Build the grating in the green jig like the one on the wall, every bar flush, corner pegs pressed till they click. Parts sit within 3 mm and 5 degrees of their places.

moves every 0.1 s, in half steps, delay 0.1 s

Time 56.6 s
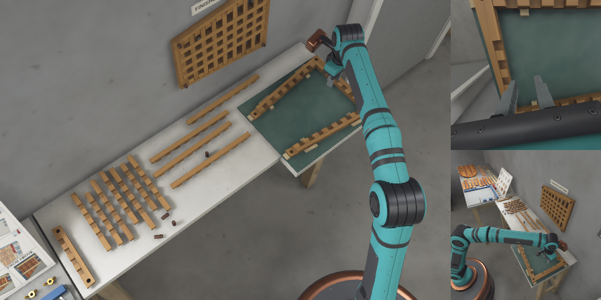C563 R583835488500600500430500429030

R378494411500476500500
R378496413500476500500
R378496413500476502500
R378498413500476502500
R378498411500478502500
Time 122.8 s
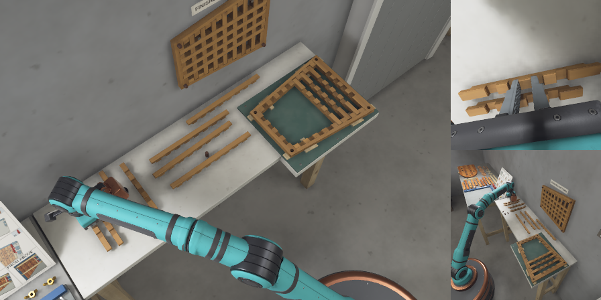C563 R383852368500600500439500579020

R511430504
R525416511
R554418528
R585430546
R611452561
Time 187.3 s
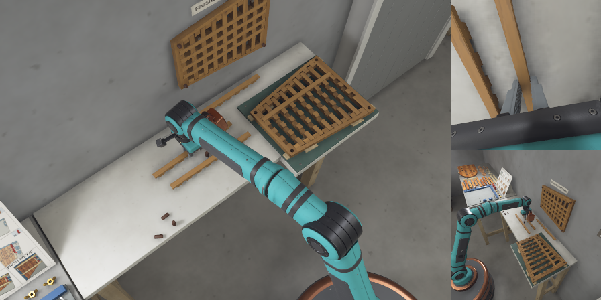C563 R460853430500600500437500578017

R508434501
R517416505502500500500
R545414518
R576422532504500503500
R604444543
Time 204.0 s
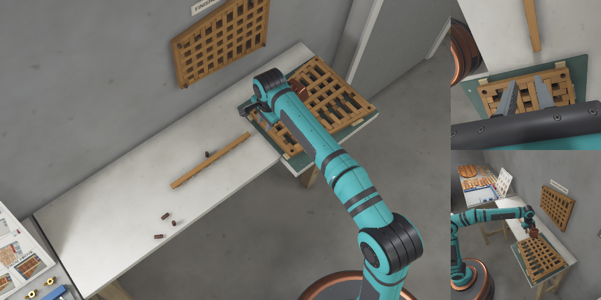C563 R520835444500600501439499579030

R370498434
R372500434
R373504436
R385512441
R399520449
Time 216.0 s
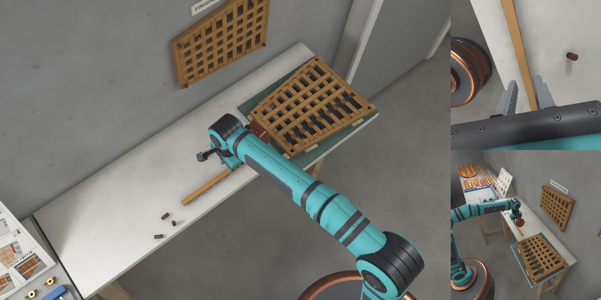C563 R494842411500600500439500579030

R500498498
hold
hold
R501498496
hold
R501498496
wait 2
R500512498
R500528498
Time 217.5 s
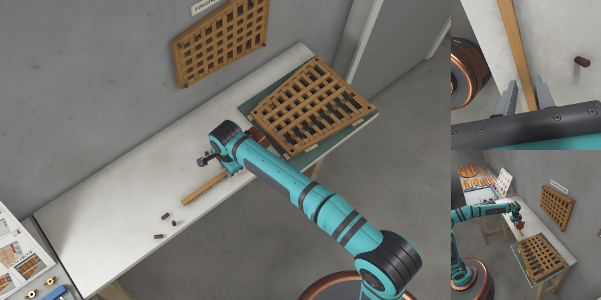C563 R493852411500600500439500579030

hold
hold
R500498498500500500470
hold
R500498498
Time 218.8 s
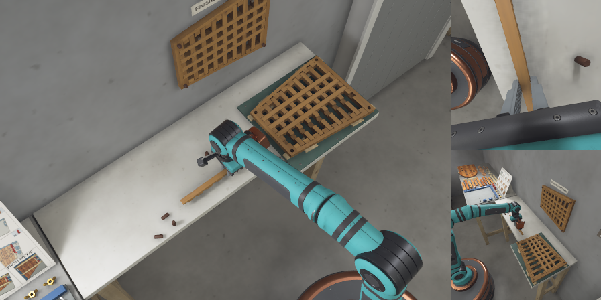C563 R494847411500600500439500579017

R577424544
R603448561504500503500
R615468570504500503500
R623484575504500503500
R627492576504500501500
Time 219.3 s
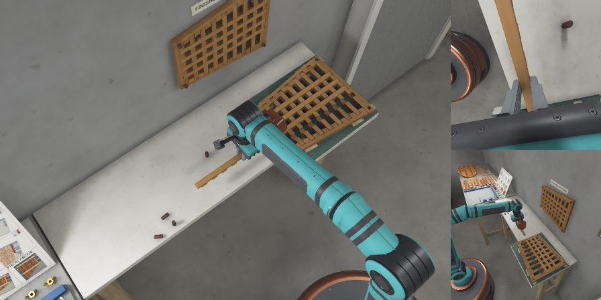C563 R511835422498600502439497579017

R627494576506500501500
R627496576506500501500
R627498576506500501500
R627498576506500501500
R627498576
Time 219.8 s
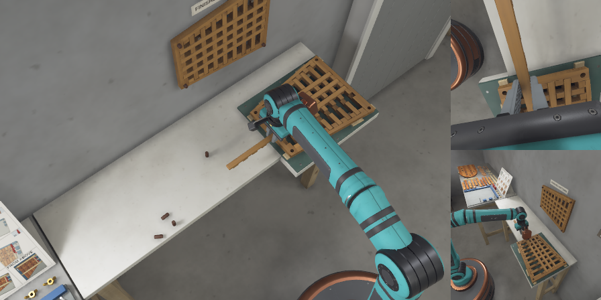C563 R536834437496600505439494579017

R627498576506500503500
R627498576
R627500576506500503500
R623506573
R617514570504500501500
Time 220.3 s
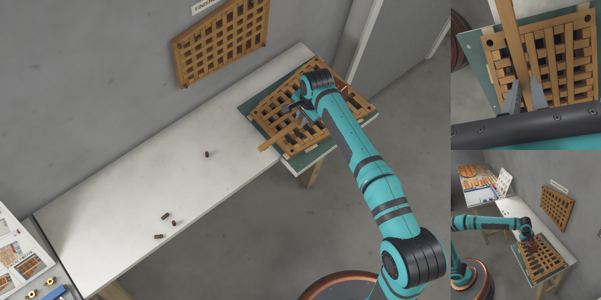C563 R561834453493600507439490579017

R601526561504502501500
R581536547
R554544530504500501500
R530544516
R513530506
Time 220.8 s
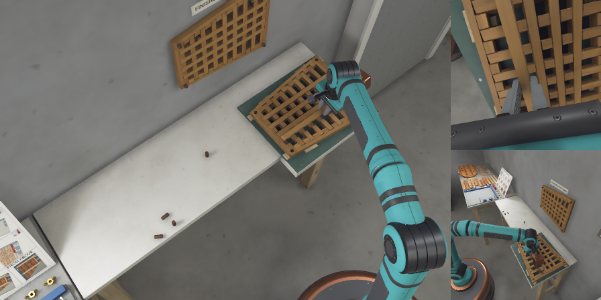C563 R579841464492599509439488579017

hold
R500502498
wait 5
R498496498
hold
hold
R499504496504500503500
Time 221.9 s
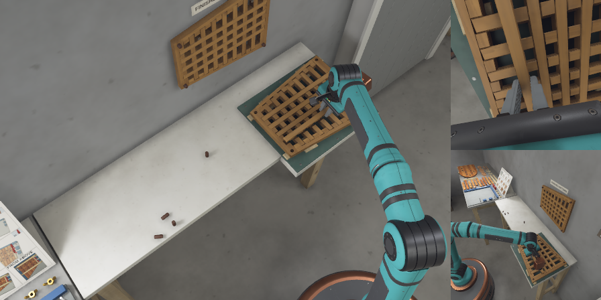C563 R579844465492599510439488578017

R499510496507500505500
R499516496507500505500
R501516496507500505500
R500516498
R501512496
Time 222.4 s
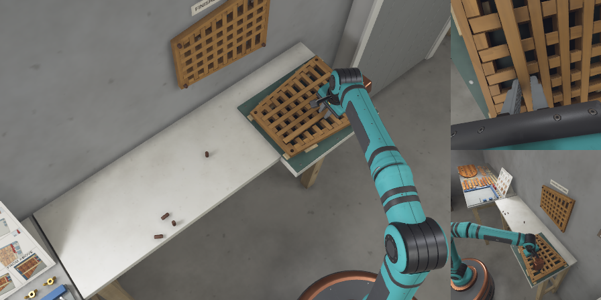C563 R579847465489599513440483578017

R501508496500500500500
R503502492497500495500
R503502494488500490500
R503504494480500484500
R501508496479500484500
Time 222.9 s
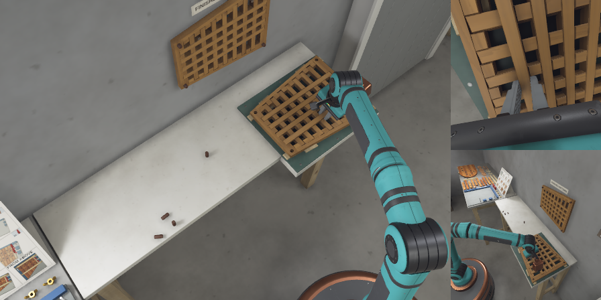C563 R580849465492599511439487578017

R500510498480500486500
R500508498
R500506498
R500502498498500498500
hold
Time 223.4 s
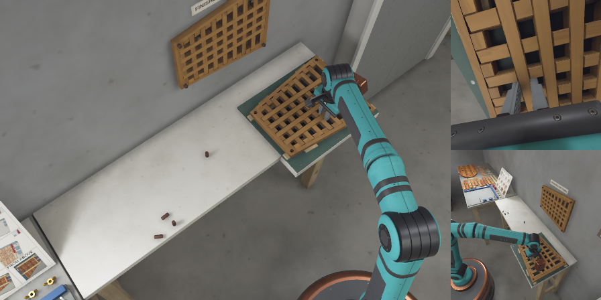C563 R580851464500600500439499579017

hold
hold
R498502498500500500510
R498502498500500500508
hold
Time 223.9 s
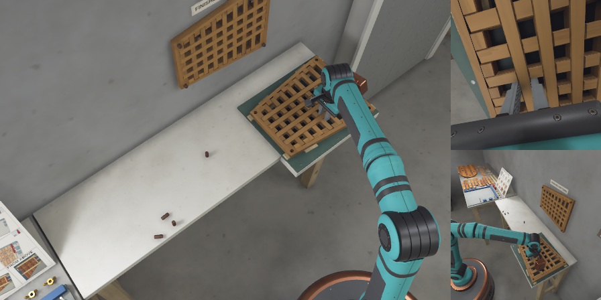C563 R580851465500600500439500579027

R500496498
hold
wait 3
R500488498
R500470498
R497448495
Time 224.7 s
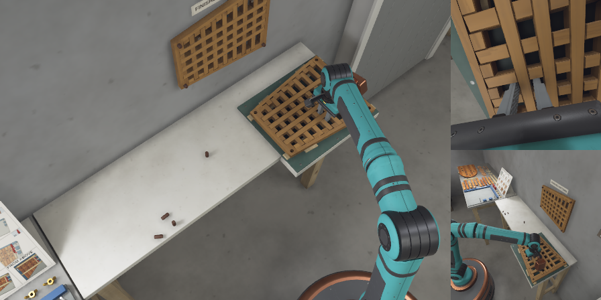C563 R580850465500600500439500579025

R491426494
R468418486
R437420476
R407436465
R386454457
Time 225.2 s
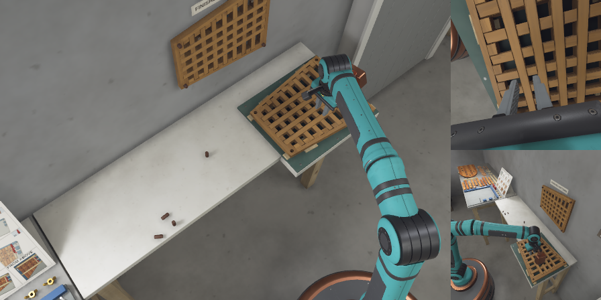C563 R572836462500600500439500579025

R374474453
R369486450
R366494452
R367496450
R366498452
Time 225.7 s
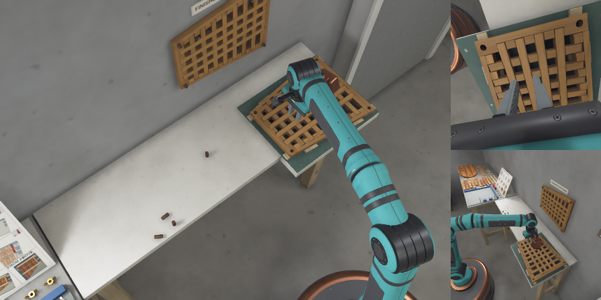C563 R546833452501600500439500579025

R367498450
R365498451
R365498451
R365496451
R367498450
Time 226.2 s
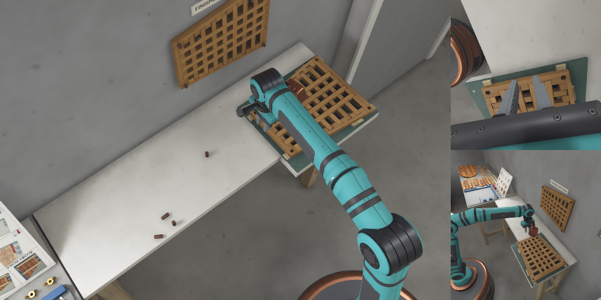C563 R518833443501600500439500579025

R367498450
R367498450
R368500452
R372502453
R384508457
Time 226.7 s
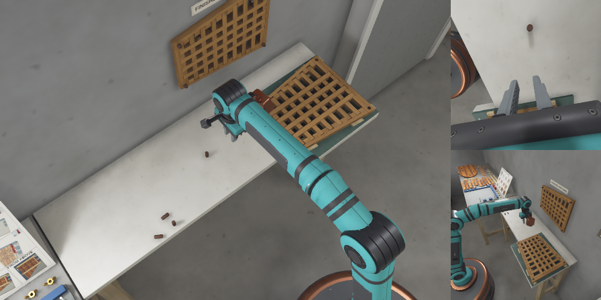C563 R491833433501600500439500579025

R399514461
R422520470
R449528481
R472526489
hold
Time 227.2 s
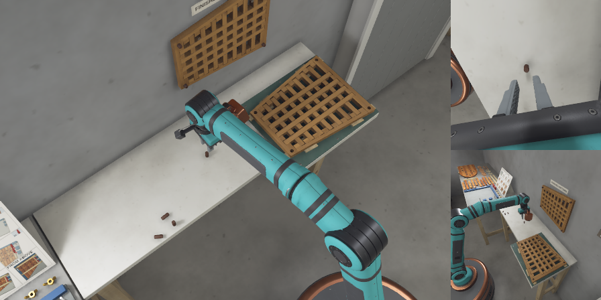C563 R476838427500600500439500579025

hold
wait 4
R502498500
hold
hold
R504512501
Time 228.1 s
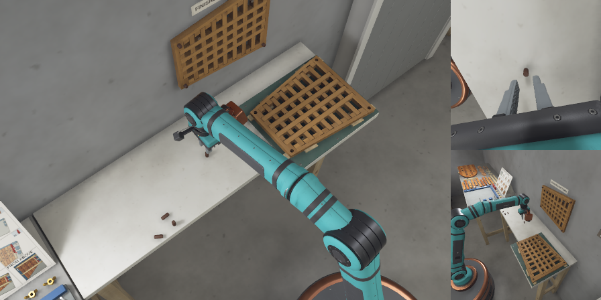C563 R476839427500600500439500579025

R504528501
R504546501
R502552500
R502546498
R502538498
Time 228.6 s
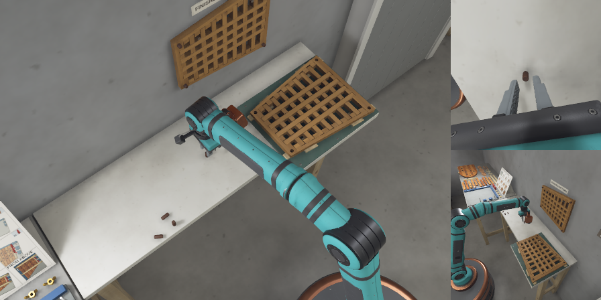C563 R476847428500600500439500579025

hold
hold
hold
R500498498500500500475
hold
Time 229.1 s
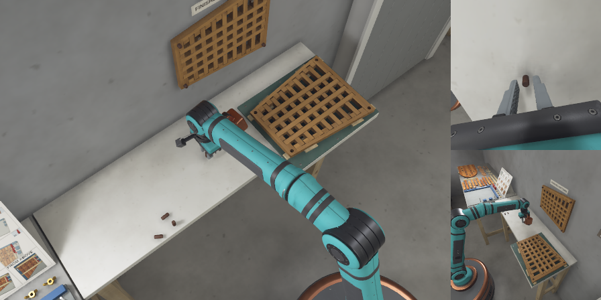C563 R476850428500600500439500579020

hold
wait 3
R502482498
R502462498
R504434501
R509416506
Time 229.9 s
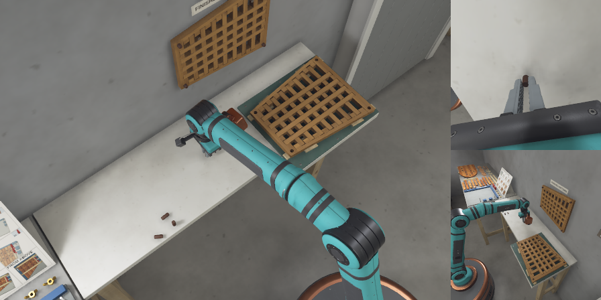C563 R476847428500600500439500579011

R526404523
R547406541
R572422564
R588444577
R600468587
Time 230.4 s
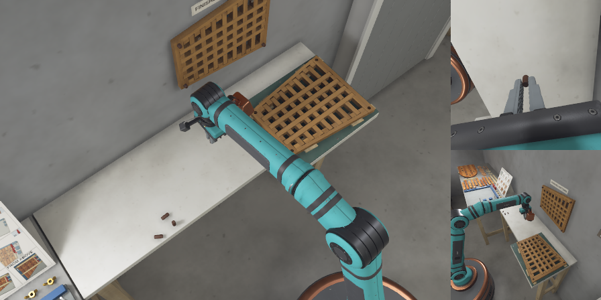C563 R484830435500600500439500579011

R603484592
R605494594
R605498594
R603502592
R598506585
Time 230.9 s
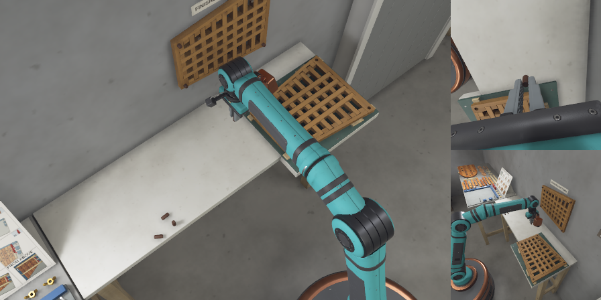C563 R504828454500600499439500579011

R585520572
R567532557
R540538536
R520538516
R508526503
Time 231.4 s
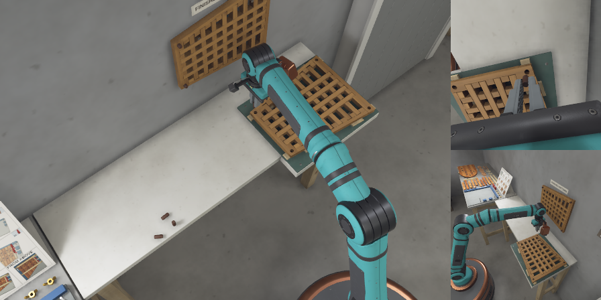C563 R519833467500600499439500579011

hold
hold
hold
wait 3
R497496495
hold
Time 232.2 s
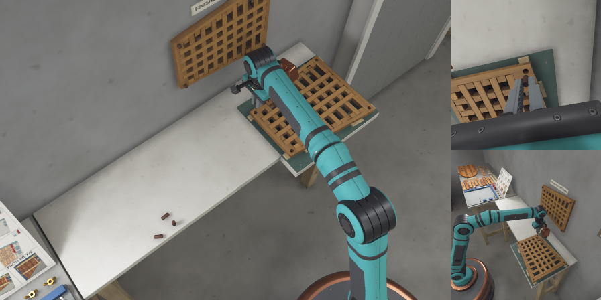C563 R519836468500600500439500579011

hold
hold
hold
R501514496
R501532496
R501538496
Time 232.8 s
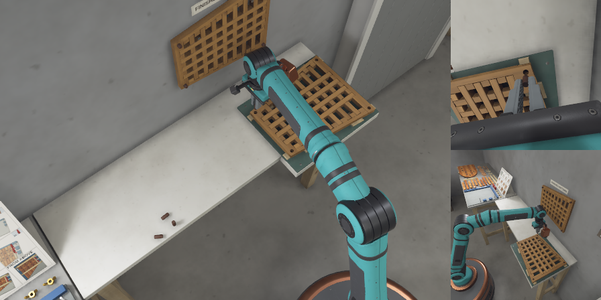C563 R519838468500600500439500579011

R500534498502500500500
R500522498
R500516498
R500512500
R500510500
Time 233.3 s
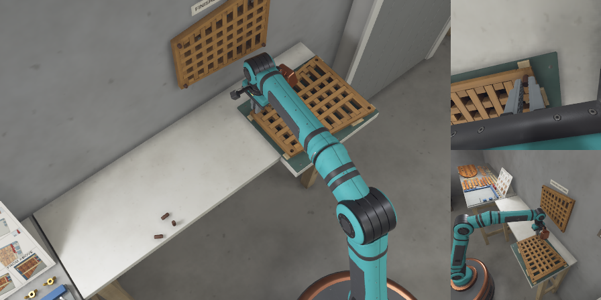C563 R519844468500600500439500579011

R500510500
R500508498
hold
hold
R498500498
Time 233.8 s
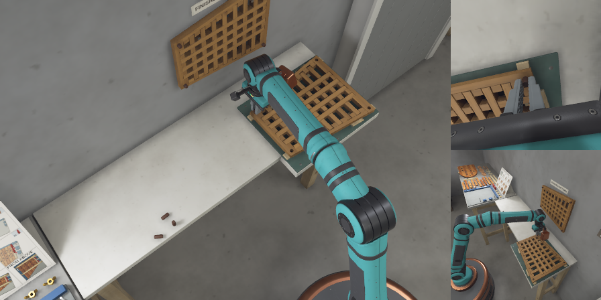C563 R519845468500600501439499579011

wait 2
R500498498500500500511
hold
R500498498
hold
R499490496
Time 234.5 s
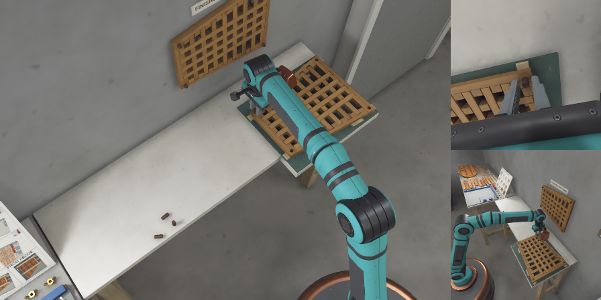C563 R519846468500600500439500579022

R499476496
R499470496
hold
R500486498
hold
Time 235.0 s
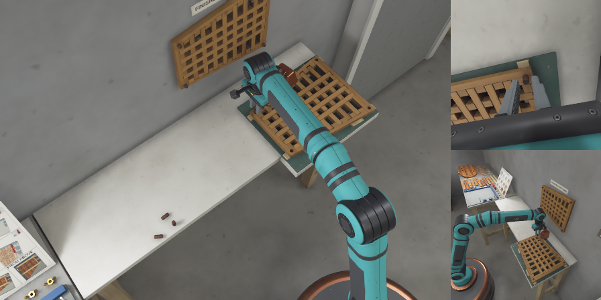C563 R519842468500600500439500579022

hold
hold
R500498498500500500478
hold
hold
hold
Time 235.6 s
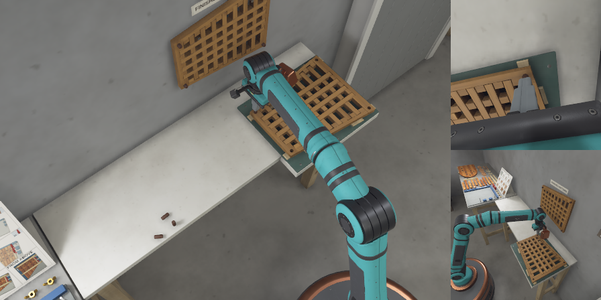C563 R519842468500600500439500579000

R501500496
R501508496
R499514496
R498514498
R498512498
R498512498
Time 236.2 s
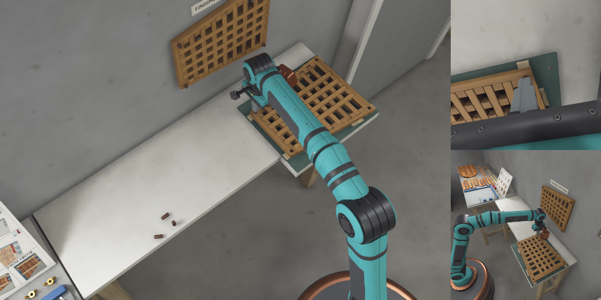C563 R519844468500600500439500579000

R498514498
R498516498
R498518498
hold
hold
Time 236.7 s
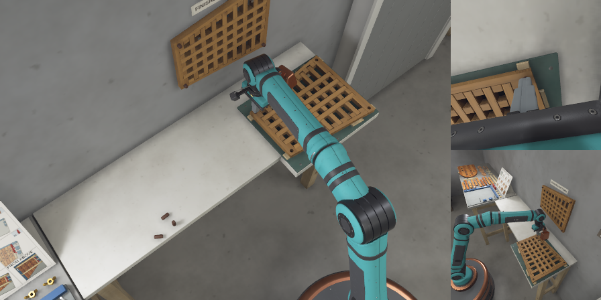C563 R519845468500600501439500579000

R498490498
R497470495
R489444484
R478426464500500500525
R459432434
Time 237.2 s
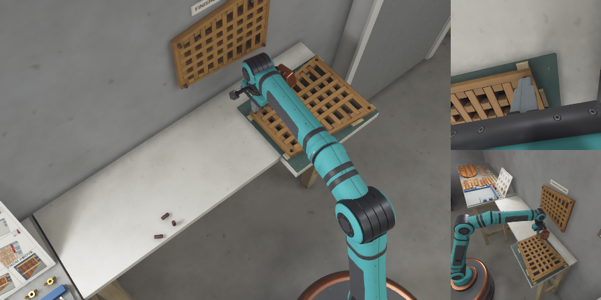C563 R518841467500600500439500579000

R440452406
R425472387
R419484376
R417492373
R415496373
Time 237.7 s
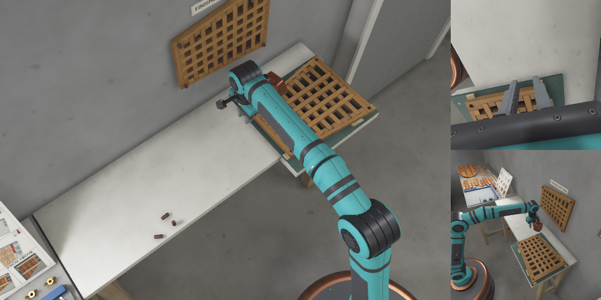C563 R505833447500600500439500579025

R415498373
R415498373500500502500
R417498373
R417496373
R417498373
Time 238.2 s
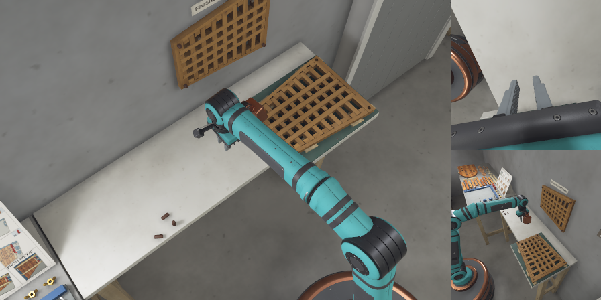C563 R488833422500600501439499579025

R415498375
R415498375
R417496375
R417498373
R417498375
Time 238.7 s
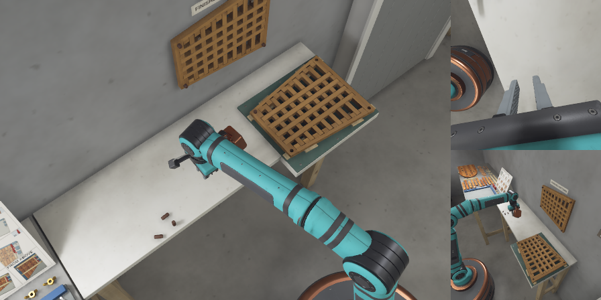C563 R471833396500600501439499579025

R418502378
R420504382
R430512394
R439518410
R459526436
